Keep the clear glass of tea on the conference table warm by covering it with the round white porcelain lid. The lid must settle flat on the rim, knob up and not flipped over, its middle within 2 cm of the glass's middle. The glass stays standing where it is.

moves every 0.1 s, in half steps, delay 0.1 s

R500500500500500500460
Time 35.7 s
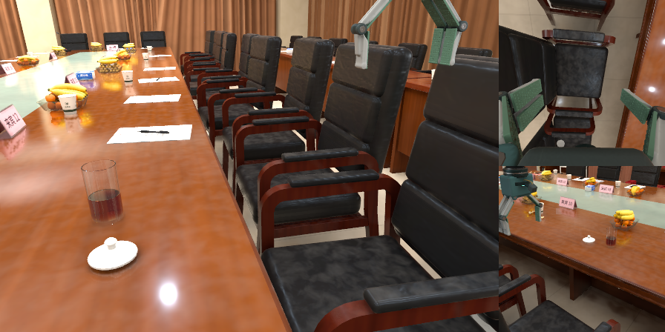C522 R574523435500600500402500479164e696364490

R486500495498504500460
R463500488498512502460
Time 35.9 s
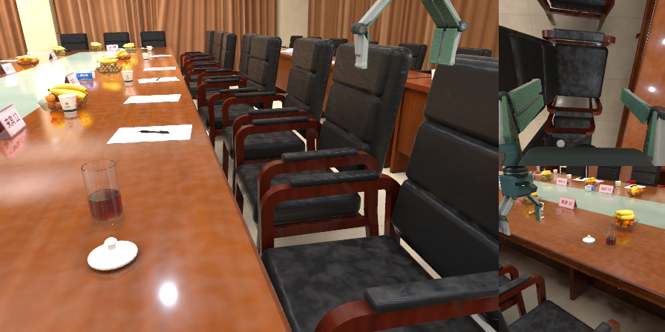C522 R573523435500600499402500480164e695364490

R435502479496522502500
R412504470494530504500
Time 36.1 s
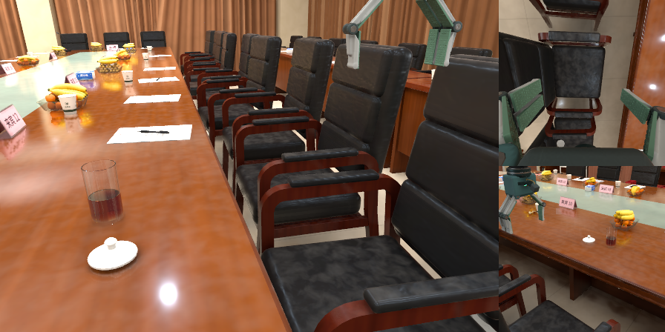C522 R566523433499600498401499488159e690365488

R400508465492534506460
R398510465492534506460
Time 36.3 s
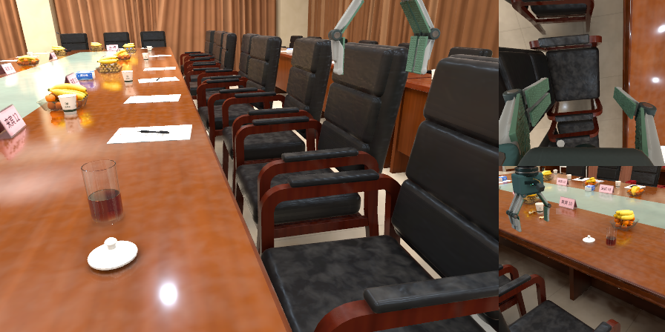C522 R555524429498600496400498502120e682368484

R398512465492534506460
R398514465490534508460
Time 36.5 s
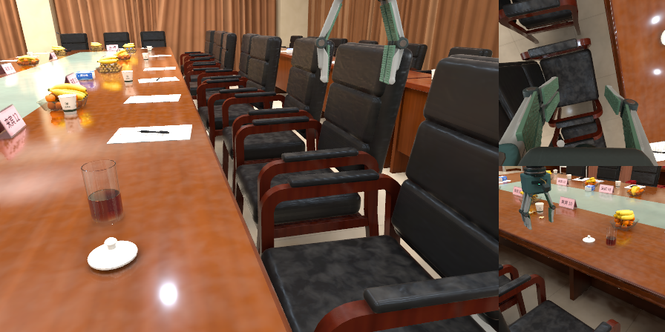C522 R544525425496600495401497515084e673371481

R400518465491534510476
R400520467492534508500
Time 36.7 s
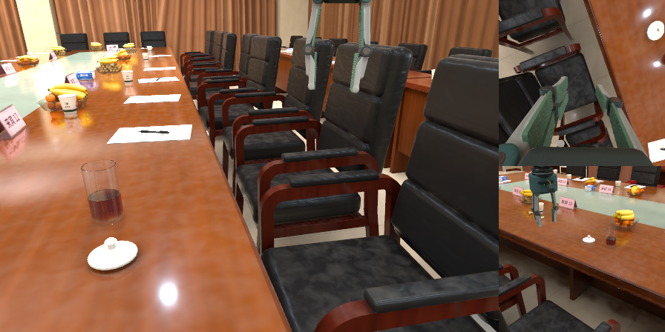C522 R535526422494600493403496525061e670373480

R398524465492536508500
R400526467490536508500
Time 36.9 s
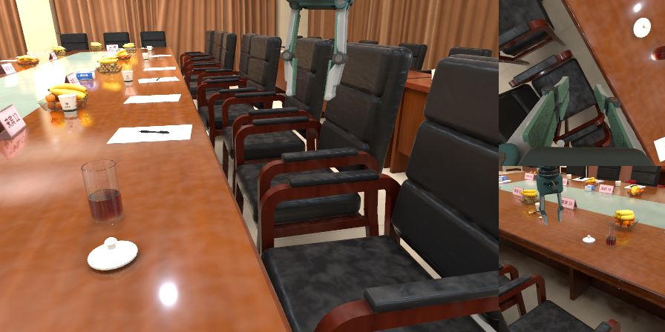C522 R524529418492599492408495538060e661377477

R400528467491534510500
R400530467493534510500
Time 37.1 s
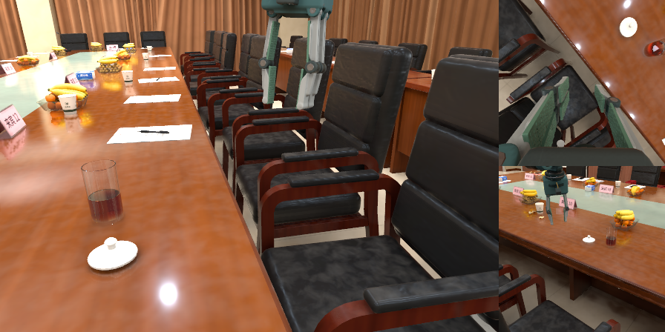C522 R513532415488599490414495550060e653381474

R402534467492534508500
R404536467492534508500
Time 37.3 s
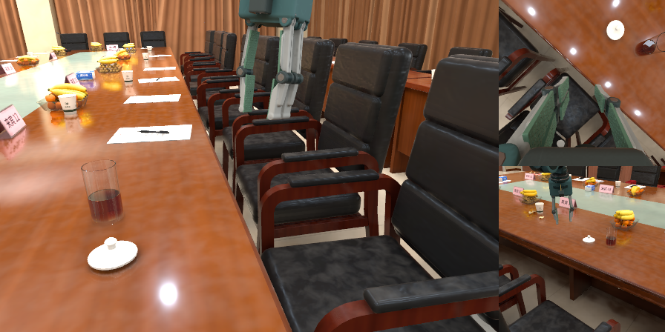C522 R499536410485598490424495564060e642389470

R404538467491536510500
R406540467491536510500
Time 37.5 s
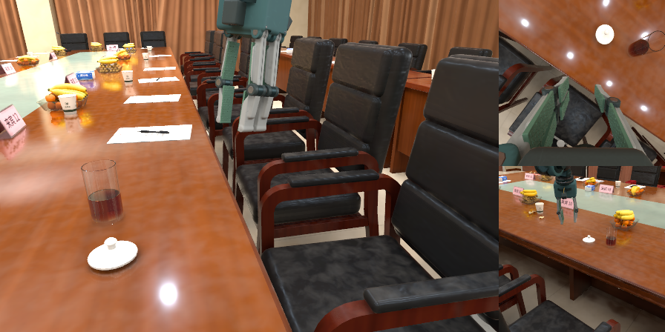C522 R488541406481598489433495574060e634396467

R406544469492534508500
R408546467492534508500
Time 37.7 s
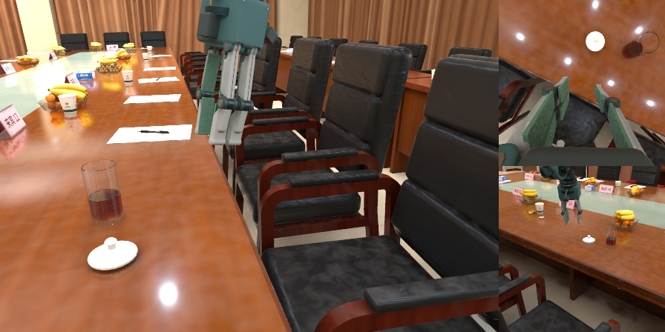C522 R480544404479597490441496581060e631399465

R408548469493534510500
R408548469493534510500
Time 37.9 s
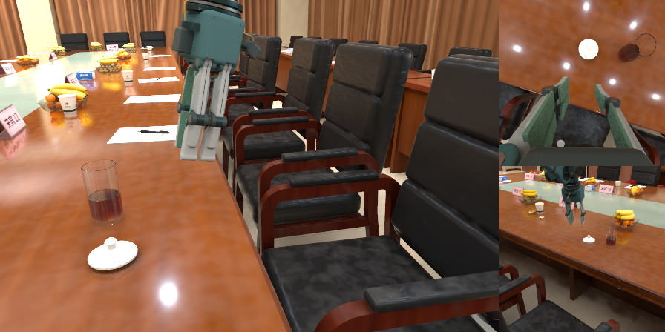C522 R470549400476597490453497588060e624407462

R408552469492532508500
R412554470492528508500
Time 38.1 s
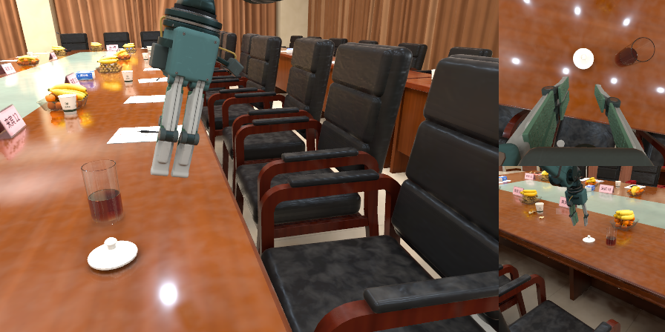C522 R457557396473596492468499595060e613420457

R423550474494518508500
R437542479
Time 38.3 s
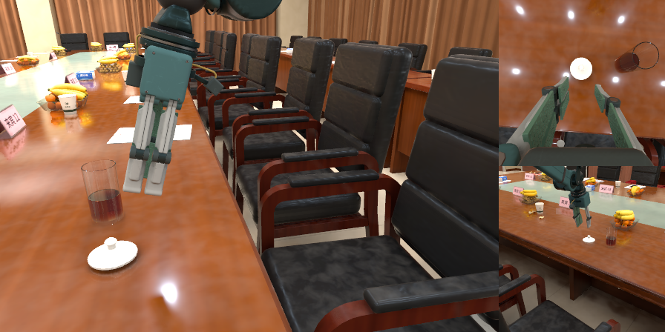C522 R449562393471595493475500597060e607429455

R453532484498502506500
R469522490
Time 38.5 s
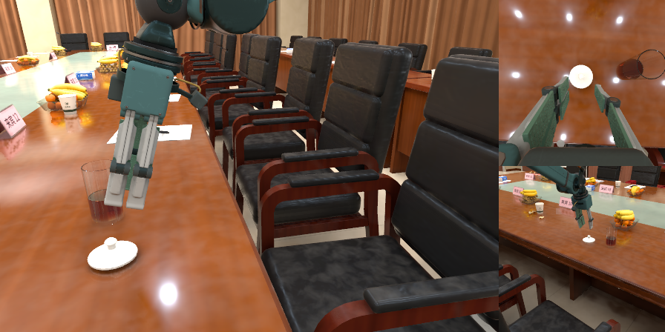C522 R444566392470595493476500597060e605433454

R482512493
R488508497
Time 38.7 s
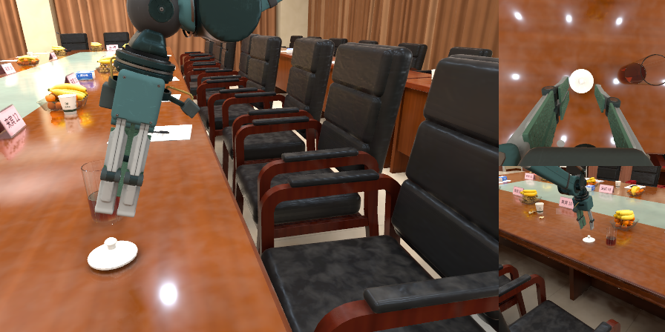C522 R441568391469595492476500597060e603438453

hold
hold
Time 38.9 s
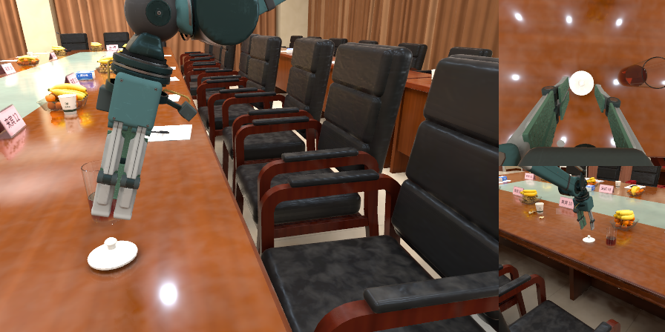C522 R440568390469595492476500597060e602439452

R500500500
hold
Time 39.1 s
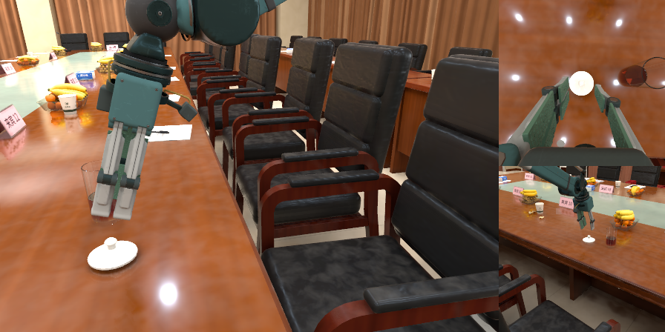C522 R440568390468595492476500597060e602439452

hold
R496514500
R490534499
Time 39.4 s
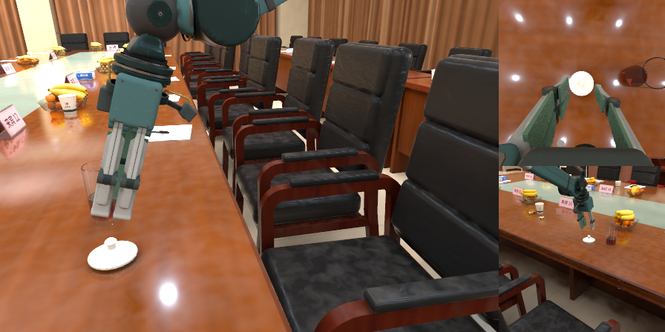C522 R440569390468594492476500597060e602440452

R488552497
R488558497
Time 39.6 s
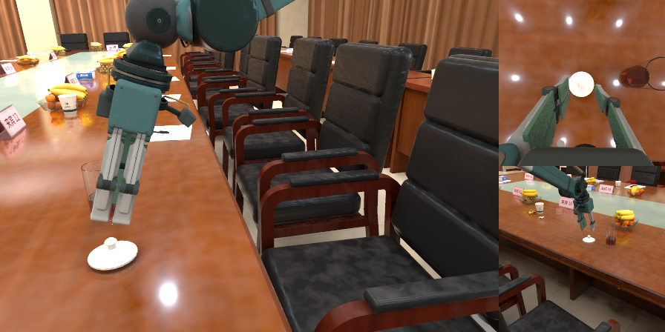C522 R439573390468594492476500597060e600444452

R490552499
R492542498
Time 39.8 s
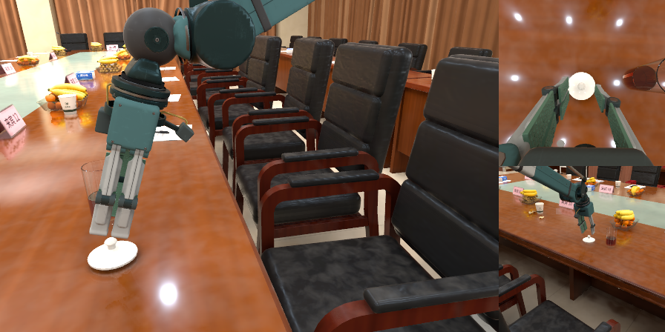C522 R437580390468594492476500597060e598448451

R496528498
R498520498
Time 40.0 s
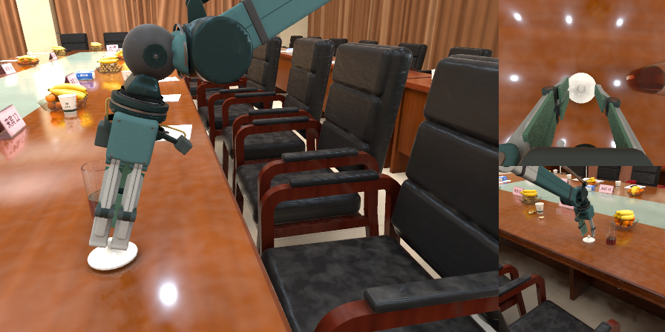C522 R437583390468594492476500597060e597450451

R500508500
hold
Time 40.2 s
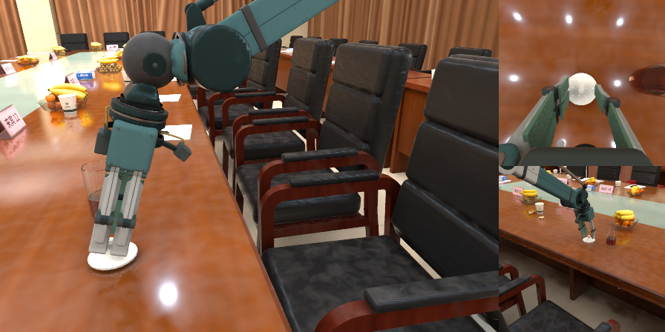C522 R437586389468594492476500597060e596451450

hold
hold
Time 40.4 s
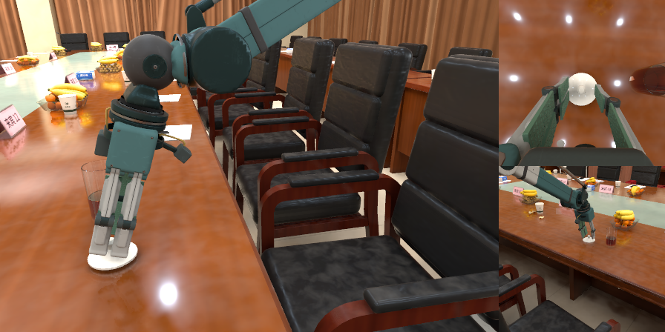C522 R436586389468594492476500597060e596452450

R500500500500500500460
R500500500500500500460
R500500500500500500460
hold
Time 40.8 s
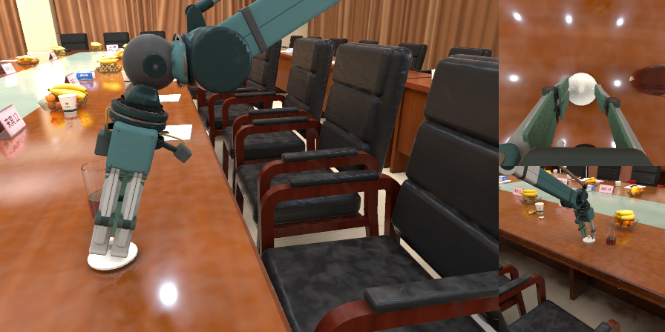C522 R436586389468594492476500597060e596452450

hold
R500500500500500500460
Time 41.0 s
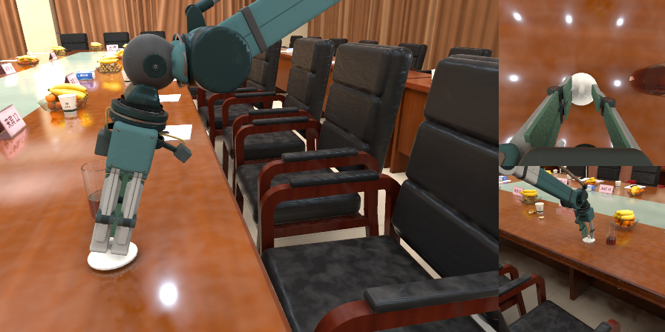C522 R436586389468594492476500597035e596452450

R500500500500500500475
hold
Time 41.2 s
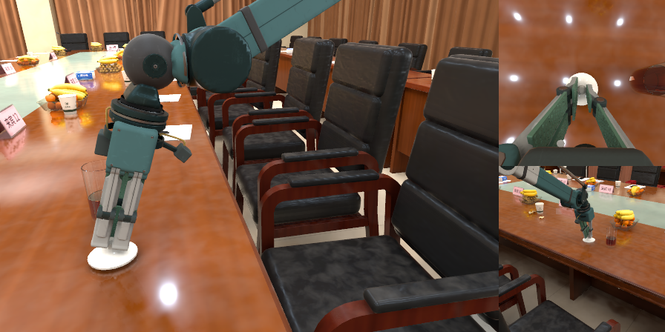C522 R436586389468594492476500597018e596451450

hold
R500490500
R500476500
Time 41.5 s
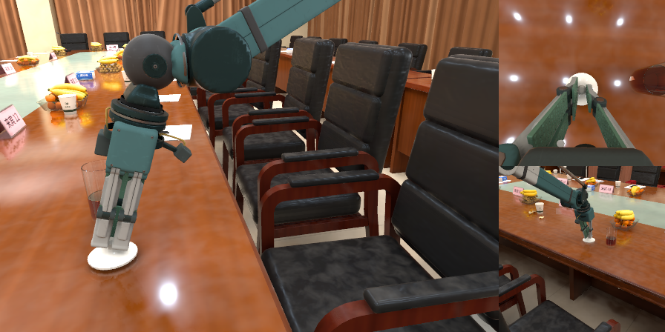C522 R436585389468594492476500597018e597451451

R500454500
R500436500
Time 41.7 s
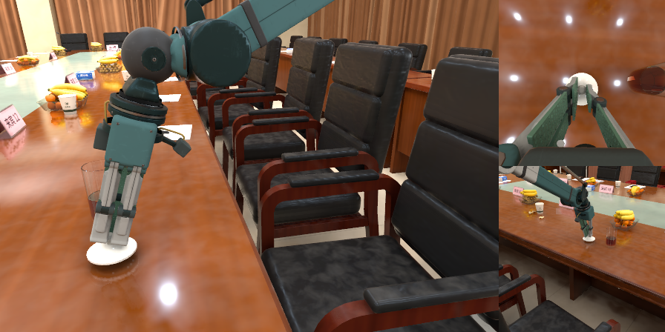C522 R436582389468594492476500597019e597450451

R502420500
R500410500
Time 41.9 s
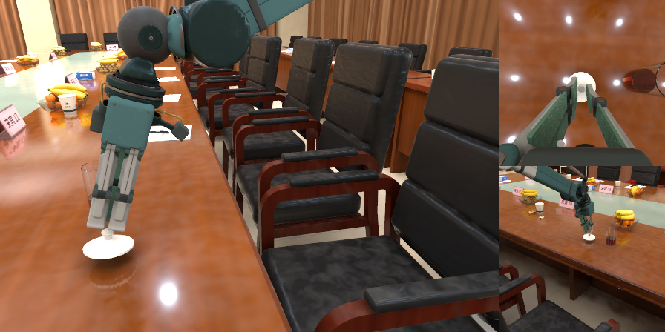C522 R437572389469595492476500597017e599444452

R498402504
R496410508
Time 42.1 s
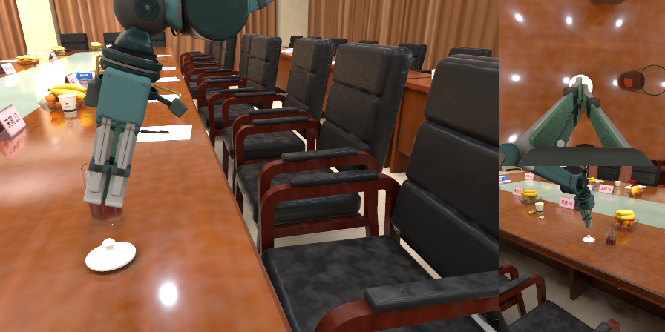C522 R436561390469595492476500597000e602440453

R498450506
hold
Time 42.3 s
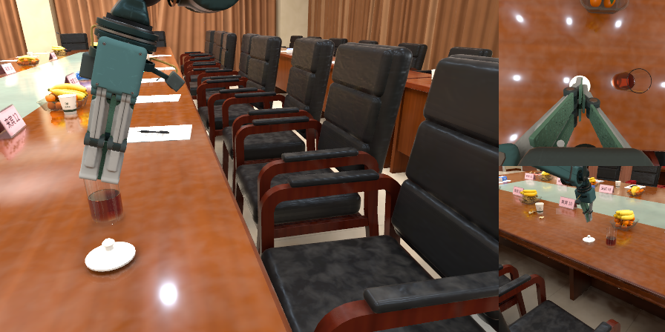C522 R436554390469595492476500597000e603437454

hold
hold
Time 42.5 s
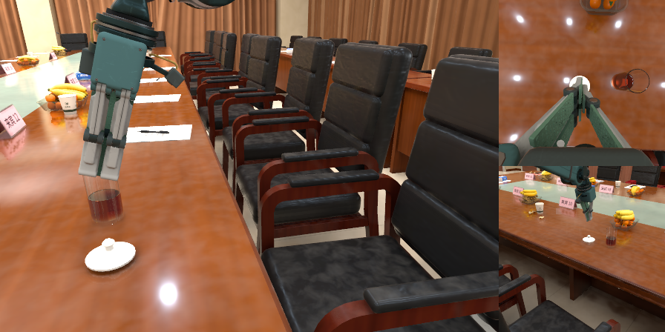C522 R436554390468595492476500597000e603437454

R500518498500500500540
R502538498500500500540
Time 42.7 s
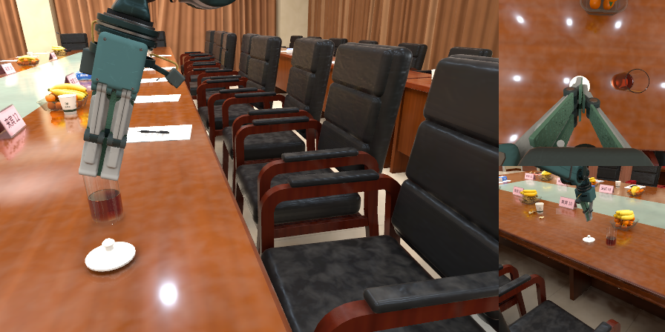C522 R436555390468595492476500597000e603437454

R502558496500500500540
R504570494500500500540
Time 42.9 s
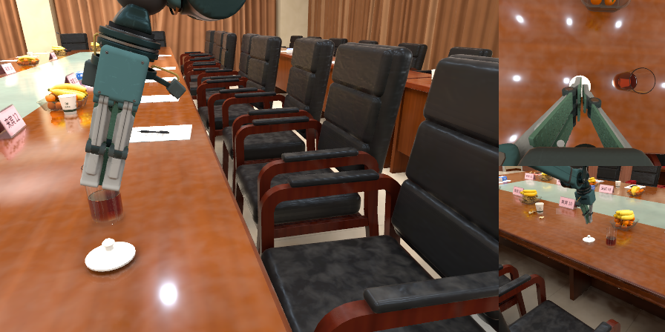C522 R436560390468594492476500597010e602438453

R502580494500500500540
R500576496
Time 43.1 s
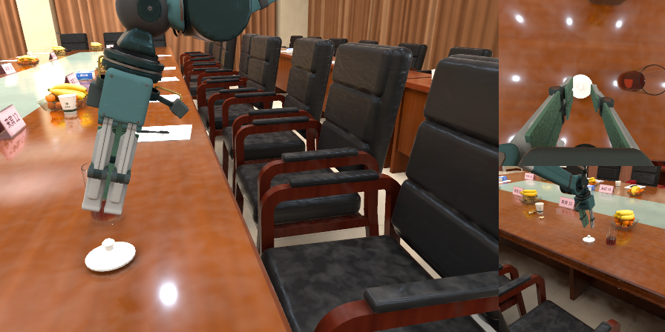C522 R437569389468594492476500597048e601441452

R498562496
R496552496
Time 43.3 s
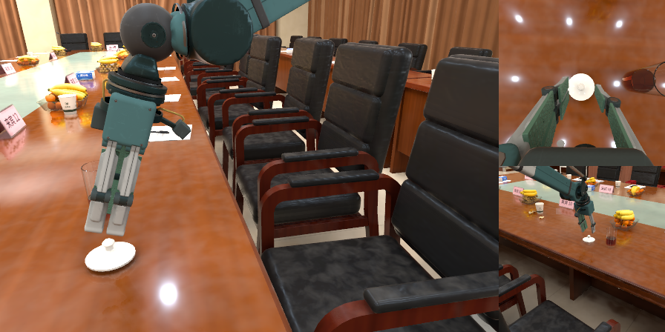C522 R437577389467594492476500597060e599445451

R496538500
R496528500
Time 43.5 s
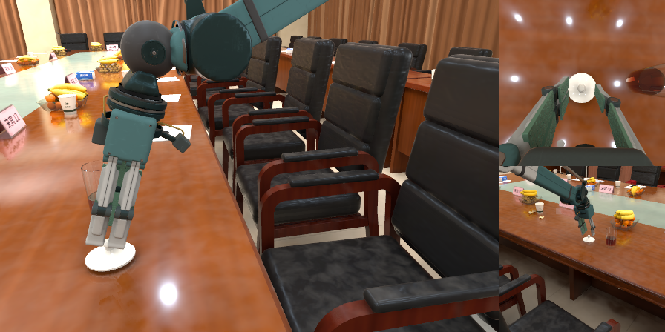C522 R436582389468594492476500597060e597449451

R498518500
R498512498
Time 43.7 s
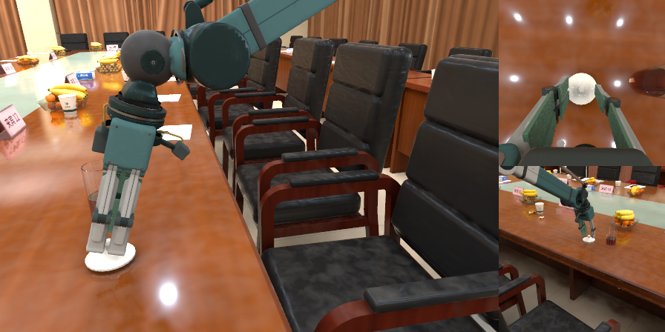C522 R436585389468594492476500597060e596452450

hold
R500500500
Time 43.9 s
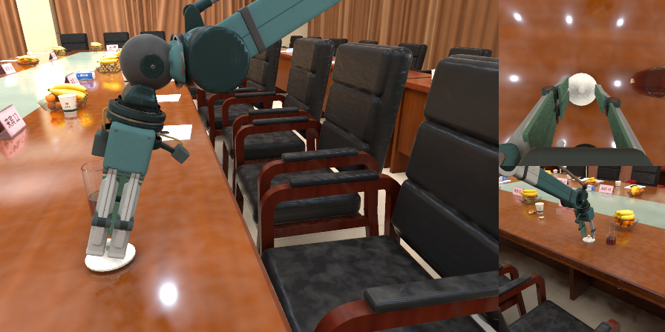C522 R436586388468594492476500597060e596453450

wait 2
R500500500500500500460
R500500500500500500460
R500500500500500500460
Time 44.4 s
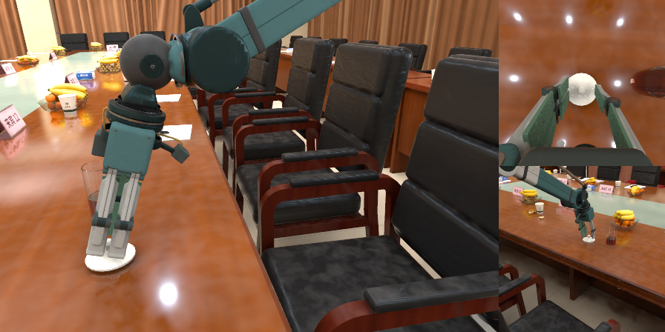C522 R436586389468594492476500597060e596453450

hold
R500500500500500500460
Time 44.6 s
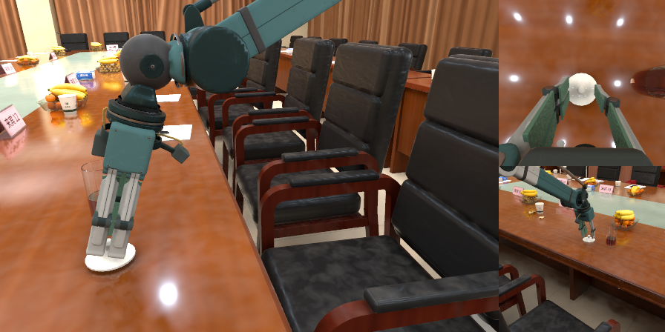C522 R436586389468594492476500597042e596453450

R500500500500500500468
hold
